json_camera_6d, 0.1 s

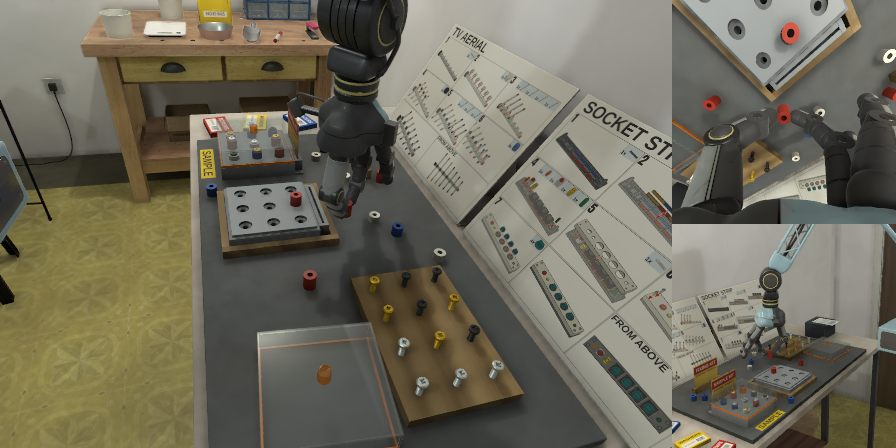R 17 -40 680, -5 76 65, 47 -55 69, 14, tips 0 -20 176, 30 102 173, 0 17 178, -30 100 175. Camera 483, 7 -79 -61
{"arm": {"position": [0.017, -0.040, 0.680], "rotation": [-0.880, -0.342, 0.330, 0.472, -0.554, 0.685], "gripper": 0.014, "thumb": [0.000, -0.020, 0.176], "index": [0.030, 0.102, 0.173], "middle": [0.000, 0.017, 0.178], "ring": [-0.030, 0.100, 0.175]}}

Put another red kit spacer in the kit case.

{"arm": {"position": [-0.019, -0.042, 0.681], "rotation": [-0.871, -0.352, 0.344, 0.489, -0.547, 0.679], "gripper": 0.000, "thumb": [0.000, -0.014, 0.174], "index": [0.030, 0.100, 0.174], "middle": [0.000, 0.009, 0.175], "ring": [-0.030, 0.100, 0.175]}}
